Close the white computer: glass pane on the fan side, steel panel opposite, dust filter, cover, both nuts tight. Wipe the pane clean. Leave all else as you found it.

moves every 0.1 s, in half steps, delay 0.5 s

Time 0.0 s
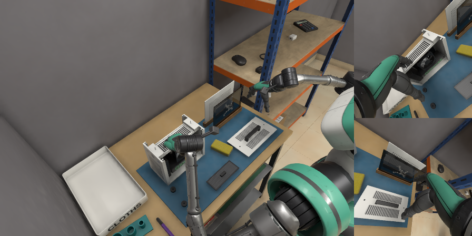C546 R580681446500600501452499588096t515488623i521606624m504606625r487607622l472604602e671662440 L491678378499600500548501413096t515512623i521394624m504394625r487393622l472396602e508685293

hold
R500494500e503490500 L500494500
R501480499e506470497 L501480499e501484499
R501464499501500501500e510446493 L501464499501500501500e503466497
R503450497e510432490 L501450496e503452494
R503442497e507430490 L501444496e499442496
R501448499e504438490 L501448499e500446497
R499456501e504444490 L500456503e501450496
R499462501e504448490 L500460503e504454496
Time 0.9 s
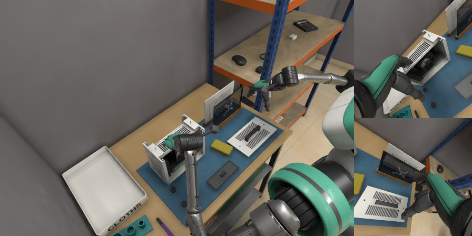C546 R579678446500600501452499587096t515488623i521606624m504606625r487607622l472604602e671659440 L491676378499600501548501413096t515512623i521394624m504394625r487393622l472396602e507684293

R500458500e504446490 L500458500e503452494
R501458499e504446490 L500458500e503454494
R501458501e504448490 L500460500e503454494
R500460503e503448492 L500460500e504454496
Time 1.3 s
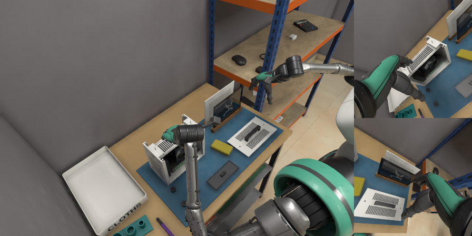C546 R580667445499600501452498587096t515488623i521606624m504606625r487607622l472604602e673646438 L491665378499600501548501412096t515512623i521394624m504394625r487393622l472396602e507673292

R499462501e503448492 L499458501e503452494
R500466500e504450493 L499466501e504456496
R500478500499500499500e504458493 L500478500499500499500e506466494
Le504484496
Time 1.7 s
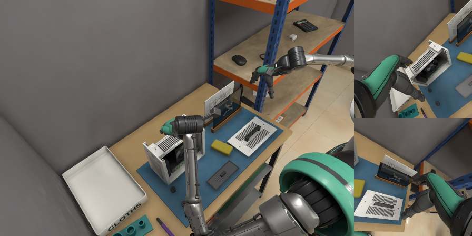C546 R580659445499600501451499587096t515488623i521606624m504606625r487607622l472604602e674635436 L491656378499600501548501412096t515512623i521394624m504394625r487393622l472396602e508663291

hold
hold
hold
hold
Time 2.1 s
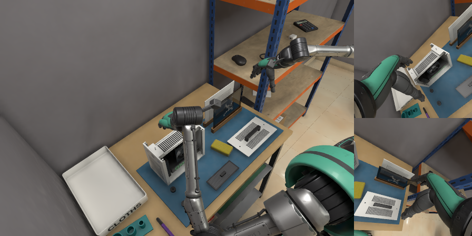C546 R579651446499600501451499587096t515488623i521606624m504606625r487607622l472604602e675624434 L491649378499600501548501413096t515512623i521394624m504394625r487393622l472396602e508653290

L500498500 B500502502
B502511511
B505523524
B506531531
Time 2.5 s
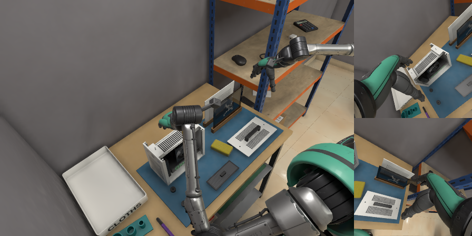C546 R580651446500600500452500587096t515488623i521606624m504606625r487607622l472604602e675621434 L491649378500600500548500412096t515512623i521394624m504394625r487393622l472396602e509652289

B505526527
B503514514
hold
B500500500
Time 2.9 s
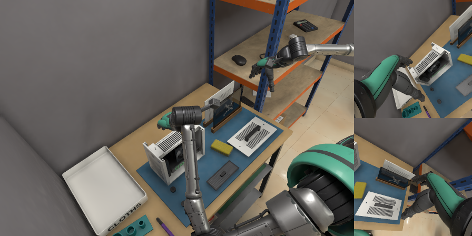C546 R576651444499600500450499587096t515488623i521606624m504606625r487607622l472604602e673621434 L489648375499600500550501413096t515512623i521394624m504394625r487393622l472396602e508651288

B500500502
B500502503
B501505505
B501507506
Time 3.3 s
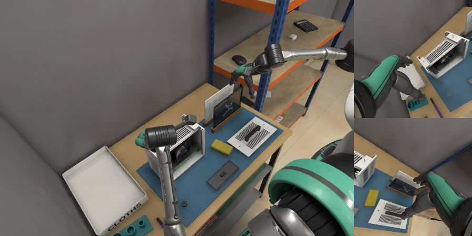C546 R556651436501600501444500583096t515488623i521606624m504606625r487607622l472604602e655621434 L473650362501600501555500417096t515512623i521394624m504394625r487393622l472396602e502652277

B501507507
B501507506
B502507507
B502508508
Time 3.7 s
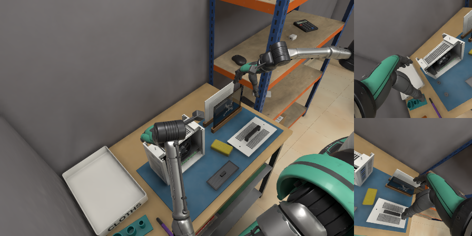C546 R559651438499600500444499583096t515488623i521606624m504606625r487607622l472604602e655621434 L477648363499600500556500417096t515512623i521394624m504394625r487393622l472396602e502651276

B502509510
B502510510
B502510511
B502510511
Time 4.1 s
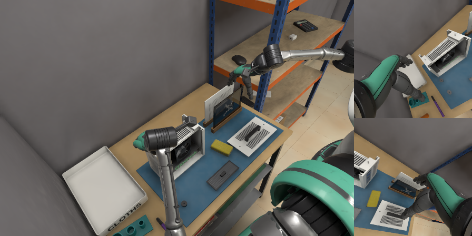C546 R554651435500600501443499582096t515488623i521606624m504606625r487607622l472604602e650621433 L473648359500600500557500418096t515512623i521394624m504394625r487393622l472396602e500651273

B502510511
B502511511
B502511511
B503512512
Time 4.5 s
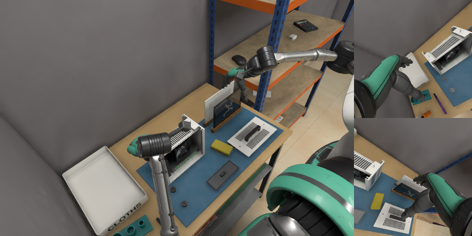C546 R547651432500600501440499580096t515488623i521606624m504606625r487607622l472604602e644621433 L468649354500600500559500420096t515512623i521394624m504394625r487393622l472396602e498651269

B503511512
B502511512
B502511511
B502511511
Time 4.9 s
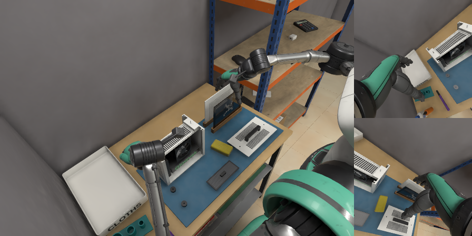C546 R540651428500600500438499578096t515488623i521606624m504606625r487607622l472604602e637621432 L463648347500600500562500422096t515512623i521394624m504394625r487393622l472396602e496651264

L502498499 B502510510
B502510510
B502510510
B502509509
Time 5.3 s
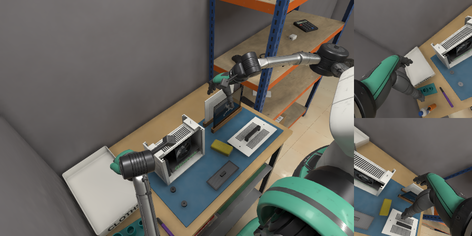C546 R532651424500600500435500576096t515488623i521606624m504606625r487607622l472604602e629621431 L458649341500600500565500424096t515512623i521394624m504394625r487393622l472396602e494651258

B502508508
B502507508
B501507507
B501506506
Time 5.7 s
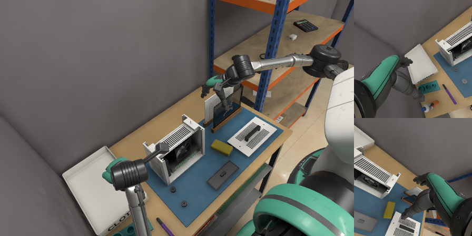C546 R525651420500600501433499574096t515488623i521606624m504606625r487607622l472604602e622621430 L454648334500600500567500426096t515512623i521394624m504394625r487393622l472396602e492651253

B501505505
B501504505
hold
B500502502
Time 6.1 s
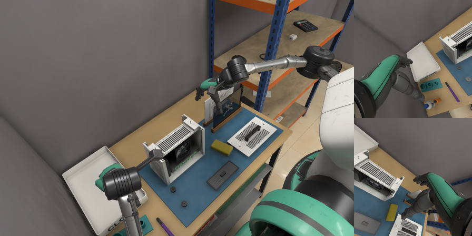C546 R520651417500600501431499573096t515488623i521606624m504606625r487607622l472604602e616621429 L450648329500600500569500427096t515512623i521394624m504394625r487393622l472396602e490651248

hold
hold
hold
hold
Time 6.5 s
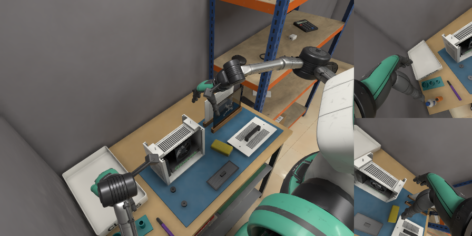C546 R516651414500600501430499572096t515488623i521606624m504606625r487607622l472604602e612621428 L449648326500600500570500428096t515512623i521394624m504394625r487393622l472396602e489651246

hold
hold
hold
hold
hold
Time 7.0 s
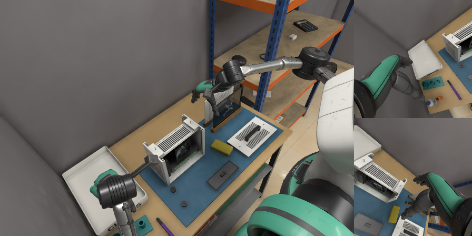C546 R516651414500600501430499572096t515488623i521606624m504606625r487607622l472604602e611621428 L448648326500600500570500428096t515512623i521394624m504394625r487393622l472396602e489651245

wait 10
E498500
E481499
E453498
E424497
E411497
E421498
E448499
hold
hold
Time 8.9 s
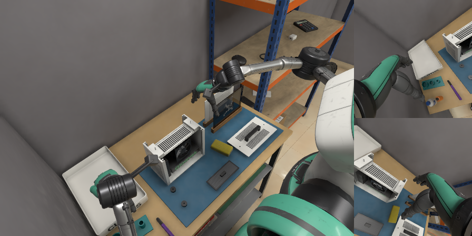C546 R516651414500600500430499572096t515488623i521606624m504606625r487607622l472604602e611621428 L448648326500600500570500428096t515512623i521394624m504394625r487393622l472396602e489651245

hold
hold
hold
hold
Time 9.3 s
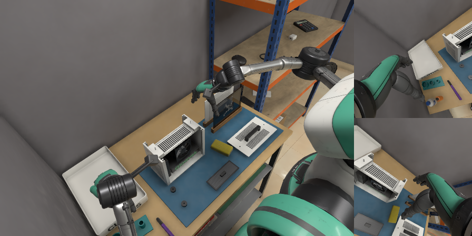C546 R516651414500600501430499572096t515488623i521606624m504606625r487607622l472604602e611621428 L448648326500600500570500428096t515512623i521394624m504394625r487393622l472396602e489651245

hold
Lr500504501
Li501500500m501500500r500524499l501512505
Li502500500m502500500r501557481l505543504
Li502500500r502558455l507562480
Lr503535451l505548456
Lr501510470l502519460
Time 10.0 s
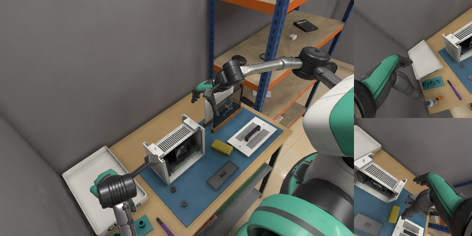C546 R516651414500600501430499572096t515488623i521606624m504606625r487607622l472604602e611621428 L448648326500600500570500428096t515512623i521394624m504394625r487393622l472396602e489651245

Ll500501477
Lr500500498l501500495
R504502505t500504501i500497501m500496500r500496500l500497502 L501500508t500496501i500507501m500504500r500499495l501499496
R516514525500498500500t500509501i500491501m500491500r500491500l500493504 L503506530t500491501i500512501m500509500
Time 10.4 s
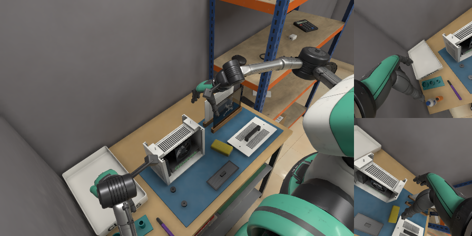C546 R516651414500600501430499572096t515488623i521606624m504606625r487607622l472604602e611621428 L448648326500600500570500428096t515512623i523395624m506394625r489457589l478454594e489651245

R531526546502496501500t500511501i500489501m500488500r500488500l500491504 L508512556t500489501i501514500m500512500
R545538569500494503500t500513500i500488500m500488500r500488500l501491504 L515518582t500487500i501512500m500512500
R553546583500494503500t500512500i500489500m500488500r500488500l501492503 L523524598t500488500i500512500m500512500
R558550589500494503500t500512500i500489500m500488500r500488500l500491502 L537532601t500488500i500513500m500512500
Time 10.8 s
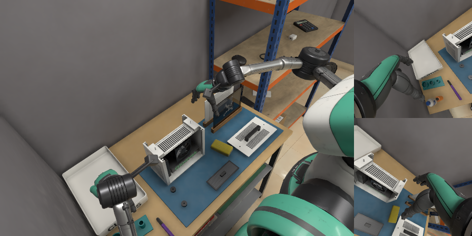C546 R516651414500600501430499572096t515488623i521606624m504606625r487606622l472604602e611621428 L448648326500600500570500428096t515512623i523395624m506394625r490461570l479462562e489651245

R558550589503494502500t500513500i500489500m500488500r500488500l500488501 L550540596t500487500i500512500m500512500
R558550589503494502500t500512500i500489500m500488500r500488500l500487500 L563548583502502501500t500488500i500512500m500512500
R559550588503494502500t500510500i500488500m500488500r500488500l500488500 L572552570t500490500i500505500m500512500
R559550588502494504500t500509500i500494500m500495500r500495500l500495500 L583554556t500491500i500504500m501505500
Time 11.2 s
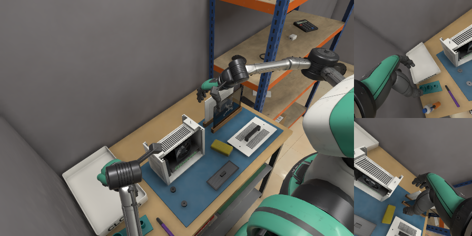C546 R523657425499600501428498569074t515503624i521591626m504592625r488592622l472594607e620624429 L450651338500600500570500428072t515497624i524413625m506408625r490460566l479461559e486650250

R557550586502494504500t500502500i500494500m500495500r500495500l500495500 L589556545500502500500t500498500i500502500m501505500
R553546583500494503500t500503500 L593558536t500497500m500503500
R546540572502494501500t500502499i500497499 L593560533t500497499i500503499m500503499
R534530554502496501500t499500500i500499500 L593562530501502498500t499500500i500501500m500501500
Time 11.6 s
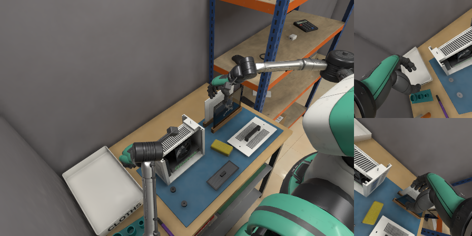C546 R534667443497600503425496566043t515518624i521576626m504576625r488576622l473578609e638627428 L461660357500600500569500428041t515482624i524428625m506424625r490460566l479461559e483655265

R523520535502498501500t500502500i500498500m500499500 L591564529t500498500i500501500m500501500
R512508517t501508498i500495499m500498499 L591564529t501493499i499503500m500504499r500500498l500500499
Rt500501500i500501500m500499500 L590564531500502500500t500499500i500499500m500499500r501500500l500501500
Ri500502500 L588566529t500502500m500498500l500500501
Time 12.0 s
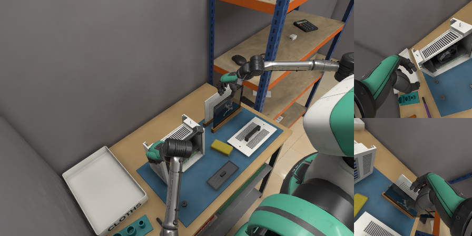C546 R546677461495600503422494562031t515523625i521569626m504569625r488569622l472571609e649628425 L479672366499600500569500427031t515477624i524431625m506431625r490460566l479461559e487662272

Rm500501500 L587568528m500498501r500500501l500500501
L587568528
L585570530500502500500
L585570530
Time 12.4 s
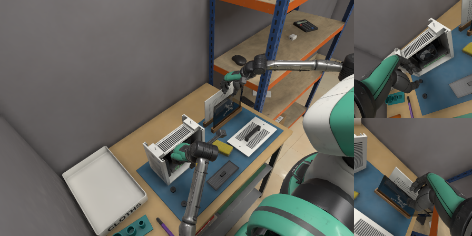C546 R550681467494600504421493561023t515529623i521565625m504568625r488569622l472571609e652629424 L498685372500600500568500427023t515472624i523434625m506434625r490460565l479461559e493670277

L582568527
L570560523e536518525
L552552517
L528546509
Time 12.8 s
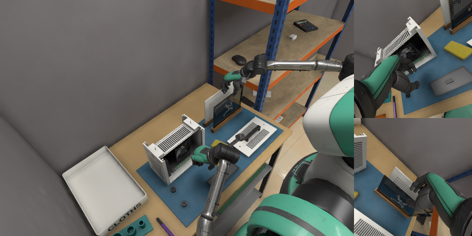C546 R550681467495600504421493561028t515526624i521568625m504568625r488569622l472571609e652629424 L513697377500600500568500426029t515475624i524431625m506431625r490460566l479461560e501677283

L510540503
L503522500
hold
hold
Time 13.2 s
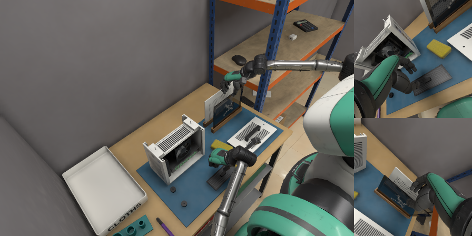C546 R550680467495600504421493561028t515525624i521568625m504569625r488569622l472571609e652629424 L531713384499600500567500426029t515475624i524431625m506431626r490460566l479461560e510683289

hold
R500514503
R501528506t500503500i500498500m500498500r500497500l500497500
R501534506500502500500t500505500i500496500m500496500r500495500l500495500
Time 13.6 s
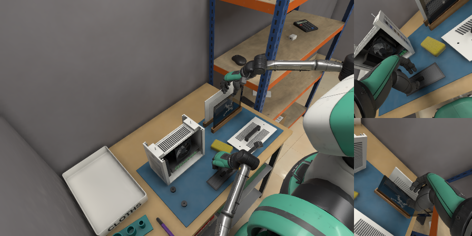C546 R550680467495600504421493561028t515525624i521568625m504569625r488569622l472571609e652629424 L534719385500600500567500426029t515475624i524431625m506431626r490460566l479461560e513684290

R499530504i500496500m500496500r500495500l500495500
R499526502t500501500i500499500m500499500
R500524500t501509498i500496499m500498500
R501514498t500501500i500499500
Rt501508498i500496499
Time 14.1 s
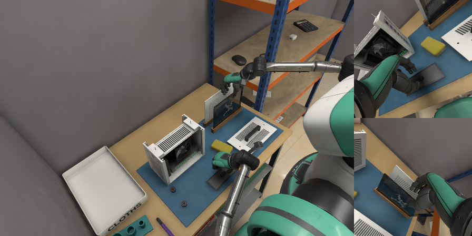C546 R550684468495600504421493561025t515527624i521567625m504567625r488567622l472569609e652629424 L534719384500600500567500426029t515475624i524431625m506431626r490460566l479461560e513684290

R500500500t502518493i500490497m500495498
Rt499500501i500498501m500497501r500497500l500497500
Rt499491503i500503502m500497501r500495500l500495500
Ri500505501m500497501r500495500l500495500
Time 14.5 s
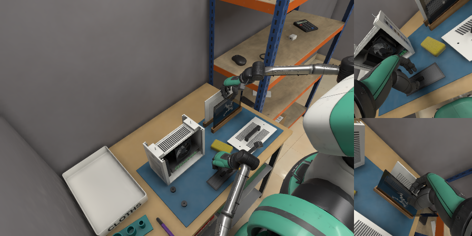C546 R550690468495600504422493562015t516534623i521563625m504564625r488563622l472565609e651631424 L534719384500600500567500426029t515475624i524431625m506431626r490460566l479461560e513684290

Rm500495500r500495500l500495500
Ri500502500m500495500r500495500l500495500
Rm500495500r500494500l500495500
Rt501510498i500495499m500498499r500498500l500498500
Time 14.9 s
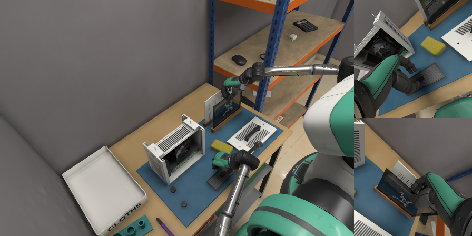C546 R550690468494600504422493562006t516539623i521559625m504560625r488562622l472564609e651631424 L534719384500600500567500426029t515475624i524431625m506431626r490460566l479461560e513684290

Rt502526490i499486495m500495496
R500498500t500499500i500496500m500497500r500498500l500498500
Rt499495501i500503501m500500501r500499500l500499500
Rt501512496i500496499m500496498
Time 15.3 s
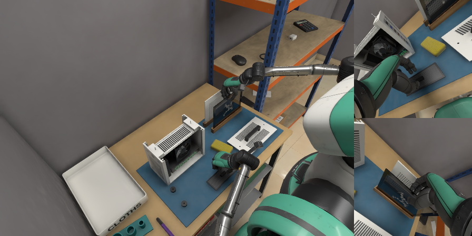C546 R550690468495600504422493562013t515532624i521564625m504555626r488555622l472557609e651631424 L534719384500600500567500426029t515475624i524431625m506431626r490460566l479461560e513684290

Rt503531486i499486494m501492495
Rt505537480i499481492m501489494
Rt504532481i499482492m501487493
Rt504532481i500481491m501485492r501493497l501499500 L498500499
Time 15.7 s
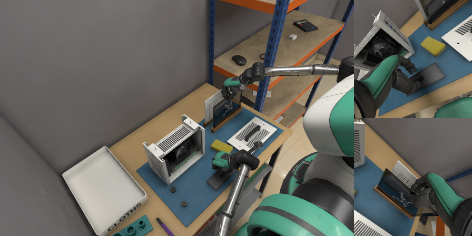C546 R550690468494600504422493562003t516538623i521558624m504553625r488552622l472554609e651631424 L534719385500600500567500426029t515475624i524431625m506431626r490460566l479461560e513684290

Ri501480491
hold
hold
hold
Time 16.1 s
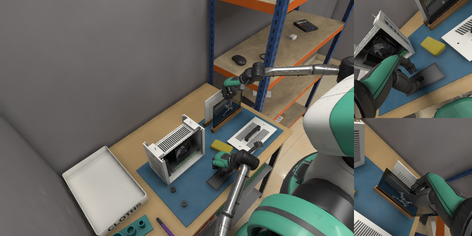C546 R550690468495600504422493562000t516543622i520557624m504554625r488553622l472554609e651631424 L534719385500600500567500426029t515475624i524431625m506431626r490460566l479461560e513684290

R500492500
R500484500
R498464499
R497442498
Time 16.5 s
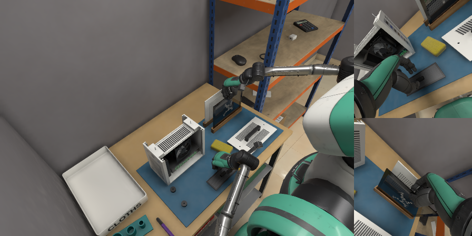C546 R550690468494600504421493561000t516543622i520556624m501553625r488551622l473553609e651631424 L533719384500600500567500426029t515475624i524431625m506431626r490460566l479461560e513684290

R495420494
R490404487
R484396478500500500500
R477394470500498503500t502533480i500479489r500500501e491476506
R470398460e484474508
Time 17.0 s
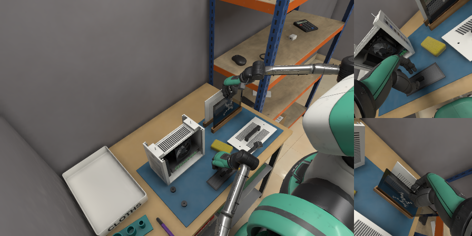C546 R550688468495600504421493562000t516543622i520556624m501553625r488551622l473553609e652631424 L533719385500600500567500426029t515475624i524431625m506431626r490460566l479461560e513684290

R463402452499498502500t501533481r500501500
R457410445498498503500
R452414438
R448422433500498503500t501532481r500497499
